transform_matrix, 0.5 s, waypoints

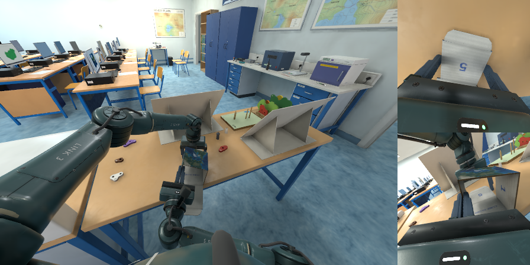R 435 131 90, 99 11 1, 11 -97 -21, 2. L 583 109 12, 0 0 -100, 10 -99 0, 99. Base. Camera 115 13 522, 79 12 -60, 15 -99 0
right matrix: 0.014 0.112 0.994 0.435 -0.214 -0.970 0.112 0.131 0.977 -0.214 0.010 0.090; gripper: 0.002
left matrix: 0.995 0.101 -0.003 0.583 0.101 -0.995 0.000 0.109 -0.003 0.000 -1.000 0.012; gripper: 0.099
base: 0.000 0.000 0.000

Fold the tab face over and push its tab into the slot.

right matrix: -0.002 0.123 0.992 0.433 0.007 -0.992 0.123 0.136 1.000 0.007 0.001 0.074; gripper: 0.000
left matrix: 0.995 0.102 -0.004 0.583 0.102 -0.995 -0.002 0.109 -0.004 0.002 -1.000 0.007; gripper: 0.093
